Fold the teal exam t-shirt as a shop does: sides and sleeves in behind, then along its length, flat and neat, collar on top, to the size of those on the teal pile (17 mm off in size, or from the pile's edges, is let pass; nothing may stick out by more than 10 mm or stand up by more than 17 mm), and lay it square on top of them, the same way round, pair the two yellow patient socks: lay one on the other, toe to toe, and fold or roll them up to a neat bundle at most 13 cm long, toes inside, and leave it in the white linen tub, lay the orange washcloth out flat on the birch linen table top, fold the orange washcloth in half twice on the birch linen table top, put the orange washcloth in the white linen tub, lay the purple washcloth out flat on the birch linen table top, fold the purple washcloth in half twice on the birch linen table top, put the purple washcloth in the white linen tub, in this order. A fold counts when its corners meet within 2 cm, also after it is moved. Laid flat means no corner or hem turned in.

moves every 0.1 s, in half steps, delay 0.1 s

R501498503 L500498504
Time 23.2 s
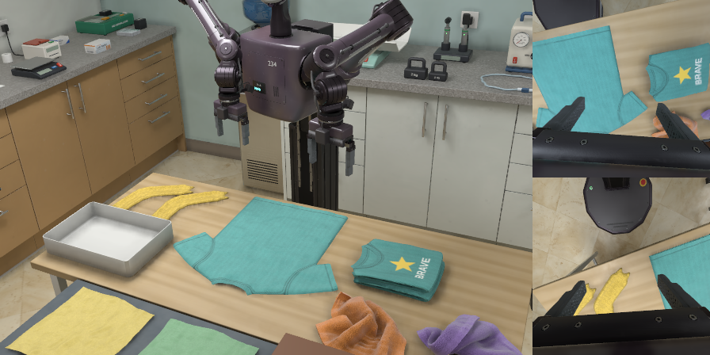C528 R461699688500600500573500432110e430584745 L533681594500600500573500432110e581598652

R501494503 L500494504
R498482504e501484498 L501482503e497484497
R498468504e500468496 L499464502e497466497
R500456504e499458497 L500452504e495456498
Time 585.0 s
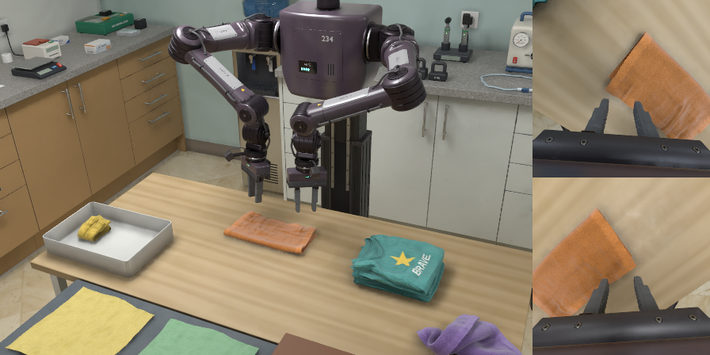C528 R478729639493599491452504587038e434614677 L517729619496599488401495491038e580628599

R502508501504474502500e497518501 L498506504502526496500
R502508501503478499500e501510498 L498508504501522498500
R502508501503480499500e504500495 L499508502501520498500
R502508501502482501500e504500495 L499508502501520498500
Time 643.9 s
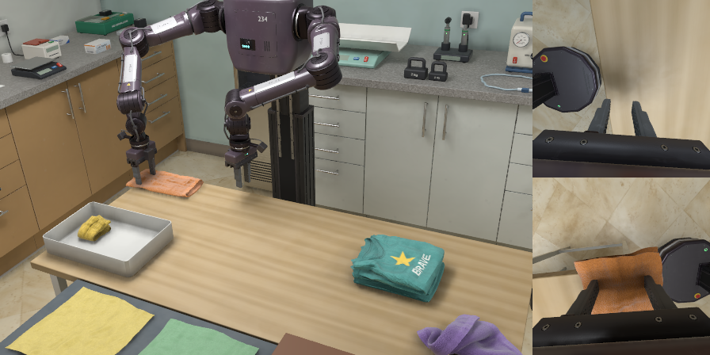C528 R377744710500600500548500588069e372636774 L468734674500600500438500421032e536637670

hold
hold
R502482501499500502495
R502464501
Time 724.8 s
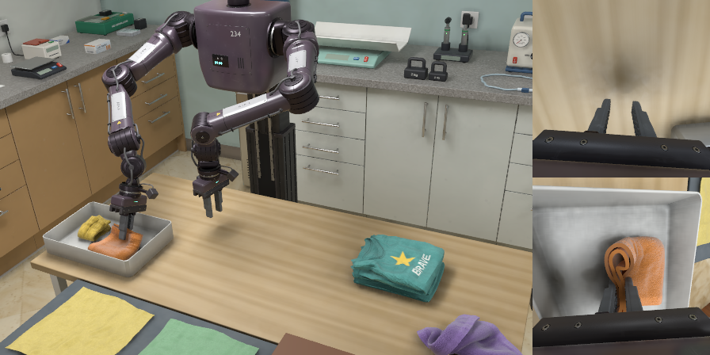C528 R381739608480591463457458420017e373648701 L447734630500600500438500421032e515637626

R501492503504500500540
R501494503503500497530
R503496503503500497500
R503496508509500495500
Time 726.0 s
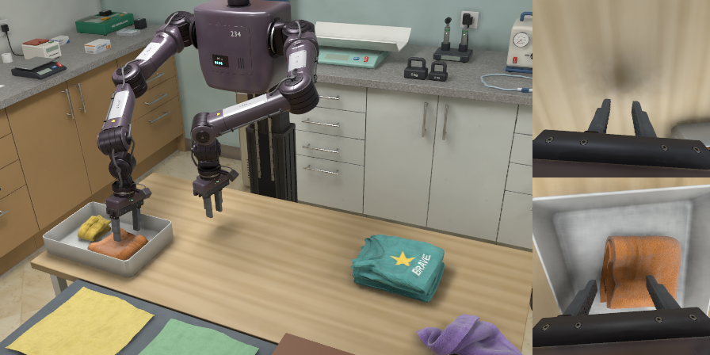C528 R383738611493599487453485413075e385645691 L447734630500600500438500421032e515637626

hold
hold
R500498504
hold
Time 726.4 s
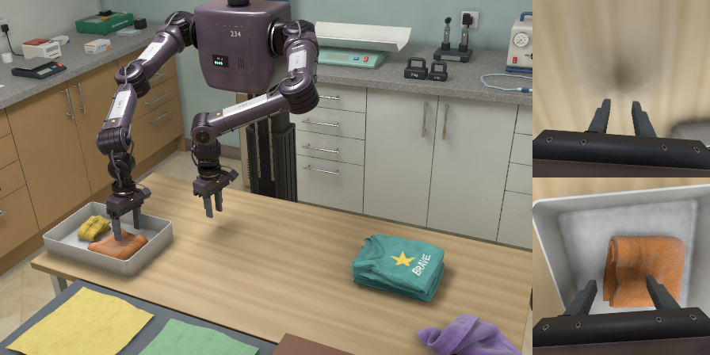C528 R383738612494599489453488412075e386644690 L447734630500600500438500421032e515637626

hold
hold
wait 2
R501498507
hold
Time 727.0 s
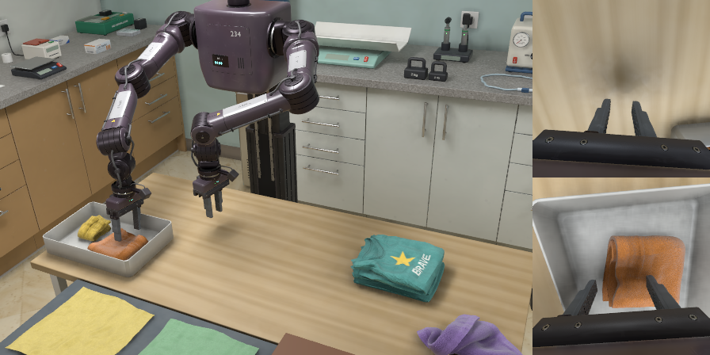C528 R383738612494599489453488412075e387644689 L447734630500600500438500421032e515637626

hold
hold
R499474506
R499450506
R499442506497500501500
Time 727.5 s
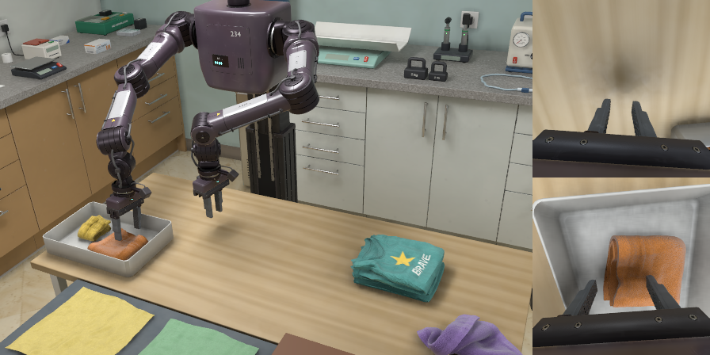C528 R383736612494599489453488412075e385643690 L447734630500600500438500421032e515637626

R501444507498502499500
R500450509501510498500
R503460514503520497500
R502464525507526494500
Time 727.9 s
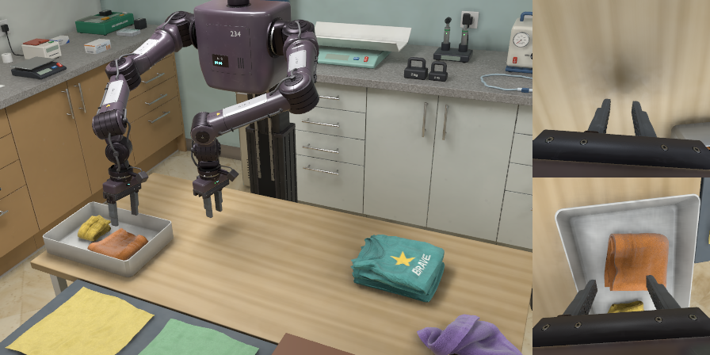C528 R383724613494599489451487414075e379639692 L447734630500600500438500421032e515637626

R500468535508528492500e489484504
R500470544508532492500e481482509
R500474550509534495500e478484515
R501482553507534494500e474484515
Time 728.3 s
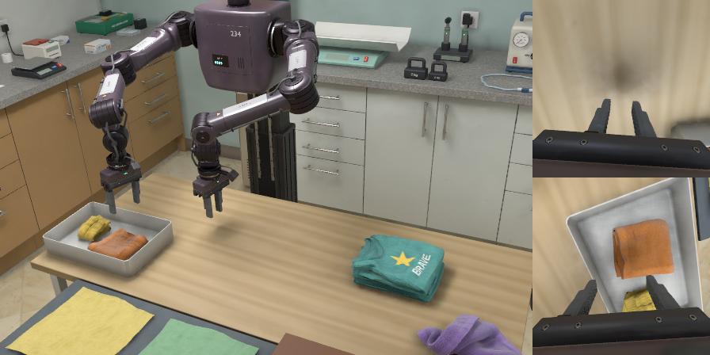C528 R383717619497600495432494427075e375635694 L447734630500600500438500421032e515637626

R502488551507534494500e474482519
R501492548504534495500e473488521
R502494546502534496500e472492525
R502496546501536498500e474494526
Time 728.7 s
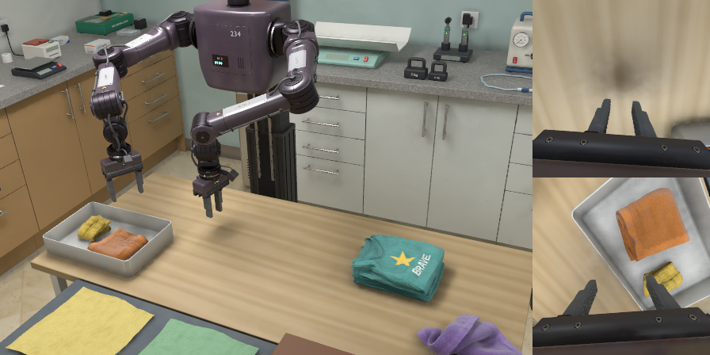C528 R383714629500600500416500446075e368632700 L447734630500600500438500421032e515637626

R500496546500536500500e475494526
R500496546500534500500e477492527
R500496544500532500500e479486523
R499498541500530500500e481486522
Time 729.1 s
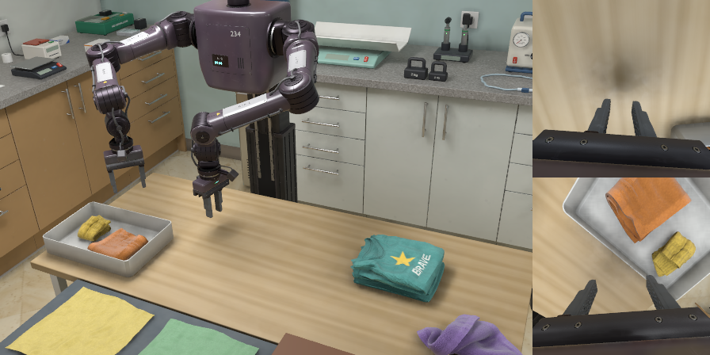C528 R383714639500600500404500471075e361630708 L447734630500600500438500421032e515637626

R500498539502528501500e485482520
R501496538500526500500e487480516
R502498536500524500500e487486520
R502498531500522500500e490490518
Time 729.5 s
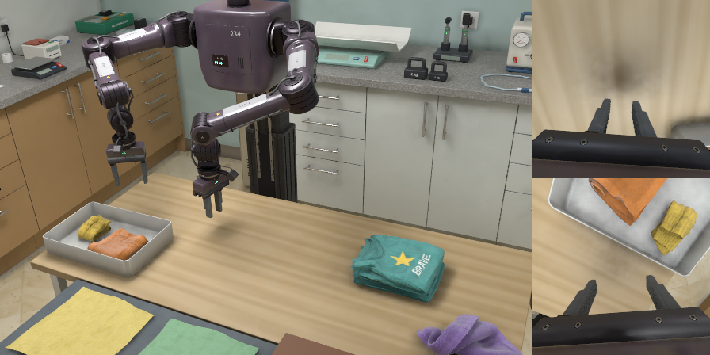C528 R383713648500600500400500493075e356626714 L447734630500600500438500421032e515637626

R500498526500518500500e492490514
R502500516500510500500e497492501
R501498507e501502498
Re502502495
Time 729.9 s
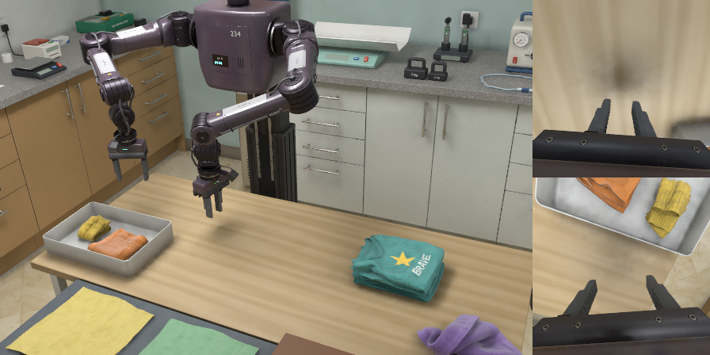C528 R382714653500600500400500506075e354624717 L447734630500600500438500421032e515638626

hold
hold
R502498501
hold
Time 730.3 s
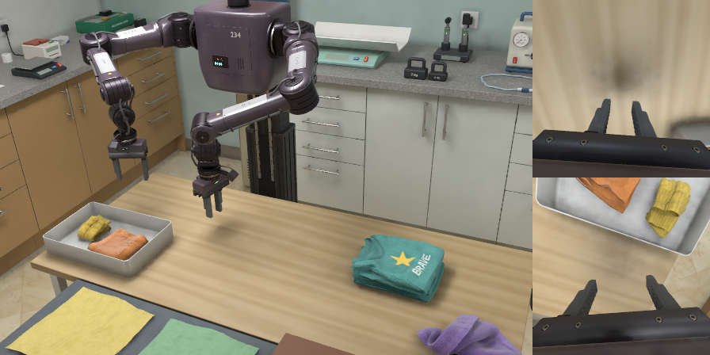C528 R382713653500600500400500506075e354624718 L447734630500600500438500421032e515638626

R502500501
R503502499
hold
hold
hold
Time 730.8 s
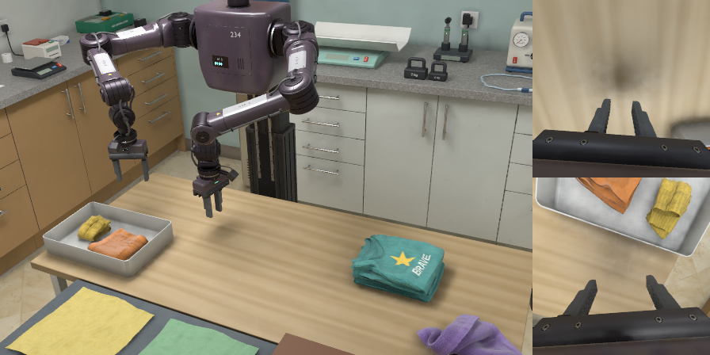C528 R383714652500600500400500506075e354624717 L447734630500600500438500421032e515638626

R499498497500508500495
R499498493500514500500e507492484
R500498489500518500500e510482482
R499498487500520500495e511482481
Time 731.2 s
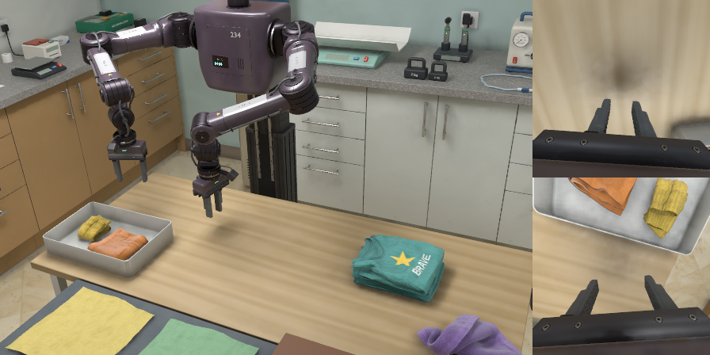C528 R382714651500600500401500513070e355624716 L447734630500600500438500421032e515638626

R499500487500522500500e511482479
R497500488500524500494e512484481
R496498485500524500500e513486480
R497500486500526500500e512496481
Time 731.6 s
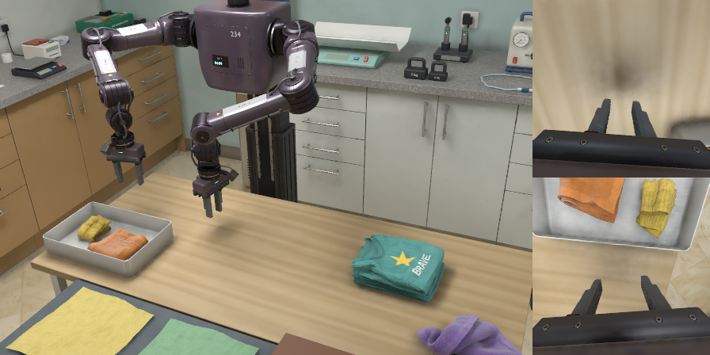C528 R381714648500600500405500530059e356619713 L447734630500600500438500421032e515637626

R498498484500528500500e510500482
R499502482500530500500e511498481
R499502482500530500500e517492477
R497502481500530500500e513498480
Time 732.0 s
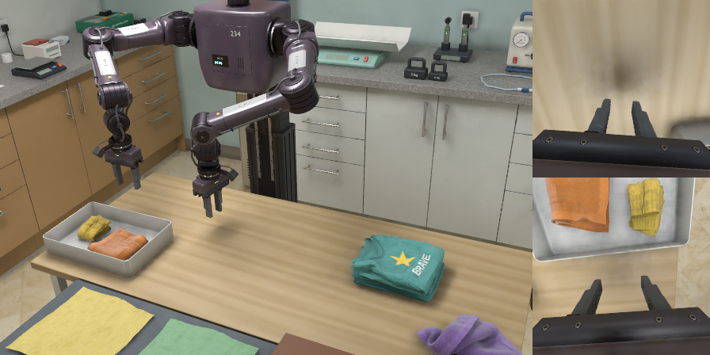C528 R381714644500600500413500550059e359618710 L447734630500600500438500421032e515637626

R497500481500532500500
R497502481500534500500
R497502481499534502500
R497502481499534502500
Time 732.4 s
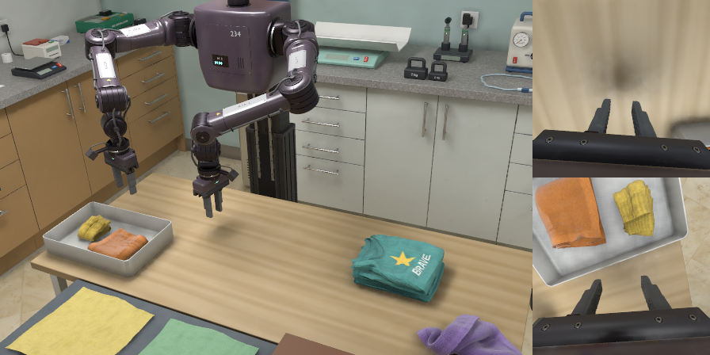C528 R380715639501600500429500570059e361619706 L447734630500600500438500421032e515637626

R498502480500534500500
R496504479498534499500
R497504477496534500500
R497504477496534500500
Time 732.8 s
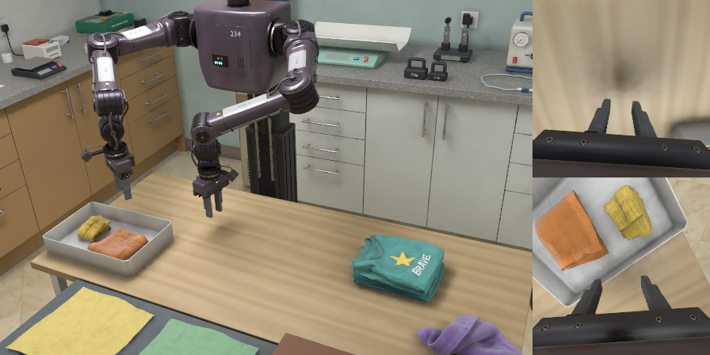C528 R379716634500600499450501586059e364621703 L447734630500600500438500421032e515637626

R497504477494534499500
R498504475493534501500
R496504474493534501500
R497506472493534501500
